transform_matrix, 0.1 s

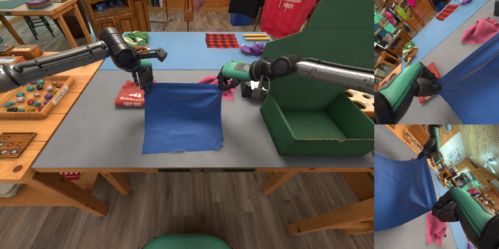R 617 -135 143, 37 13 -92, 48 82 31, 0, tips 15 43 124, 19 52 126, 4 50 126, -13 47 122, -28 49 109. L 619 142 143, 0 -2 -100, -100 7 0, 0, tips 16 -43 125, 23 -51 126, 5 -48 125, -12 -47 122, -28 -49 109. Base. Head 0 43. Camera 133 0 501, 65 0 -76, 0 -100 0
right matrix: -0.794 0.480 0.373 0.617 0.557 0.821 0.129 -0.135 -0.244 0.310 -0.919 0.143; gripper: 0.000; thumb: 0.015 0.043 0.124; index: 0.019 0.052 0.126; middle: 0.004 0.050 0.126; ring: -0.013 0.047 0.122; little: -0.028 0.049 0.109
left matrix: -0.070 -0.998 -0.001 0.619 -0.997 0.070 -0.016 0.142 0.016 0.000 -1.000 0.143; gripper: 0.000; thumb: 0.016 -0.043 0.125; index: 0.023 -0.051 0.126; middle: 0.005 -0.048 0.125; ring: -0.012 -0.047 0.122; little: -0.028 -0.049 0.109
base: 0.000 0.000 0.000
head: -0.001 0.749

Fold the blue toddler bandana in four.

right matrix: -0.784 0.494 0.375 0.623 0.571 0.812 0.123 -0.136 -0.244 0.310 -0.919 0.136; thumb: 0.017 0.063 0.116; index: 0.019 0.038 0.120; middle: 0.005 0.044 0.122
left matrix: -0.069 -0.998 0.000 0.625 -0.998 0.069 -0.008 0.143 0.008 0.000 -1.000 0.136; thumb: 0.018 -0.065 0.116; index: 0.020 -0.038 0.121; middle: 0.004 -0.043 0.123; ring: -0.012 -0.048 0.122; little: -0.027 -0.050 0.109
